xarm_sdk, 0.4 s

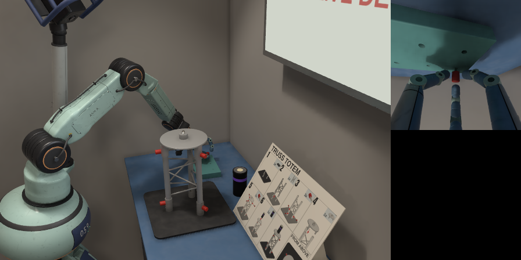R 434 526 54, 54 33 -77, -12 94 32, 28, tips 0 -22 146, 19 11 146, -19 11 146. Base. Camera 616 -1031 858, -14 91 -40, 99 13 -4
arm.set_servo_cartesian([433.5, 525.8, 54.1, 157.8, 33.5, 174.7])
arm.set_gripper_position(168)
arm.move_thumb(0.0, -22.0, 146.2)
arm.move_index(19.2, 11.4, 146.4)
arm.move_middle(-18.9, 10.8, 146.2)
base.move(0.0, 0.0, 0.0)

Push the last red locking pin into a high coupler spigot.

arm.set_servo_cartesian([433.7, 525.6, 53.2, 157.7, 33.5, 174.7])
arm.set_gripper_position(115)
arm.move_thumb(0.0, -18.0, 146.2)
arm.move_index(15.2, 8.4, 146.4)
arm.move_middle(-14.9, 8.8, 146.2)
base.move(-0.1, -0.1, 0.0)
